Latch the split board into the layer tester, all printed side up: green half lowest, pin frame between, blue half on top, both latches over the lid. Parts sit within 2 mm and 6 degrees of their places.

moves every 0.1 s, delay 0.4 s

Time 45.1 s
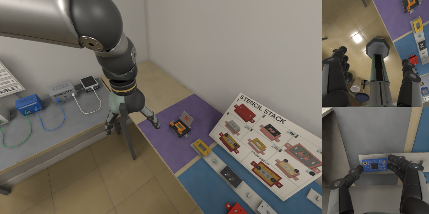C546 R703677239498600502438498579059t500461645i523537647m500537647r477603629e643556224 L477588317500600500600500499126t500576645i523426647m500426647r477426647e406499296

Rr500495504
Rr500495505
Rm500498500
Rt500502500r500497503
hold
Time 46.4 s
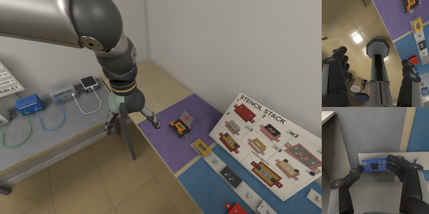C546 R701672240499600502437498577056t500462645i523535646m500535646r477594636e642553220 L477588317500600500600500499126t500576645i523426647m500426647r477426647e406499296

R444491527500479501500
R445491526500479501500
R445491527500479501500e501500503
R444491527500478500500e502504506
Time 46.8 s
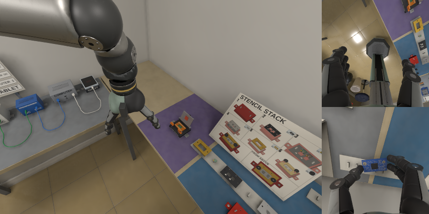C546 R681665251499600501418499557056t500462645i523535646m500535646r477594637e640545209 L477588318500600500600500499126t500576645i523426647m500426647r477426647e407499296

R446492528500478500500
R446493529500478501500
R447494531500478501500
R449495532500477500500
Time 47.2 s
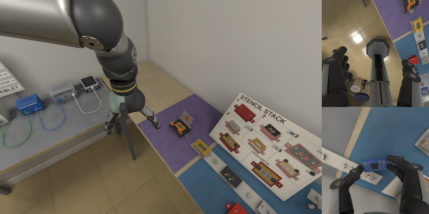C546 R657661263498600500404498527056t500462645i523535646m500535646r477594637e639543207 L477588317500600500600500499126t500576645i523426647m500426647r477426647e407499296

R450496534500476500500
R450498536500475501500
R452499538500475500500
R453500539500475500500
